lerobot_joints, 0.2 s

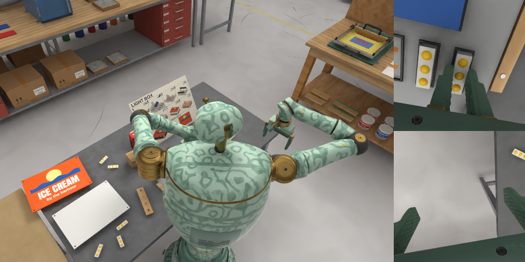R joints 134 75 -118 135 -111 110 -118, 317 -308 311, -1 0 -100, 65 76 -1, 110. L joints 84 22 -119 96 94 -69 55, 408 99 23, 0 0 -100, 71 70 0, 17. Torso joints 393. Base. Camera -571 113 1305, 68 -3 -73, 1 -100 5
{"right_j1.pos": 134.1, "right_j2.pos": 74.9, "right_j3.pos": -118.2, "right_j4.pos": 135.1, "right_j5.pos": -111.5, "right_j6.pos": 110.4, "right_j7.pos": -117.6, "right_grip.pos": 100, "left_j1.pos": 84.5, "left_j2.pos": 21.7, "left_j3.pos": -119.3, "left_j4.pos": 96.0, "left_j5.pos": 94.1, "left_j6.pos": -69.2, "left_j7.pos": 54.8, "left_grip.pos": 15, "t1.pos": 393.4, "forward.pos": 0.0, "left.pos": 0.0, "turn_left.pos": 0.0}

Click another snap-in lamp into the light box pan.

{"right_j1.pos": 134.1, "right_j2.pos": 74.9, "right_j3.pos": -118.2, "right_j4.pos": 135.2, "right_j5.pos": -111.5, "right_j6.pos": 110.4, "right_j7.pos": -117.5, "right_grip.pos": 100, "left_j1.pos": 84.7, "left_j2.pos": 21.8, "left_j3.pos": -119.2, "left_j4.pos": 96.1, "left_j5.pos": 94.8, "left_j6.pos": -69.5, "left_j7.pos": 54.6, "left_grip.pos": 0, "t1.pos": 393.8, "forward.pos": 0.0, "left.pos": 0.1, "turn_left.pos": 0.0}
